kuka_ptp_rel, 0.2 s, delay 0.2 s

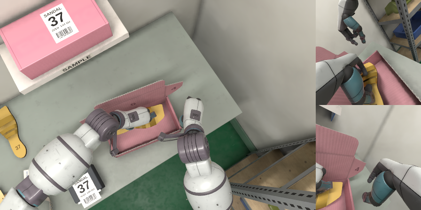R joints 6 28 23 118 9 -85 37, 539 -582 192, 18 -2 -98, 67 -73 14, 20, tips 21 30 153, 22 86 154, 8 54 93. L joints 76 -8 -91 62 82 -46 -33, 614 -410 124, 17 -1 -99, 12 99 1, 19, tips 25 -32 133, 25 -85 135, 8 -56 79. Torso joints 569. Base. Camera 392 -375 1245, 21 -12 -97, -49 -87 0

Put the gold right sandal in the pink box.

R: PTP_REL {A1 -0.08, A2 -0.01, A3 0.06, A4 -0.05, A5 0.05, A6 0.07, A7 -0.03}
R: GRIP(20.3)
L: PTP_REL {A1 -1.66, A2 -1.16, A3 -0.97, A4 -3.27, A5 0.02, A6 2.46, A7 -2.14}
L: GRIP(3.7)
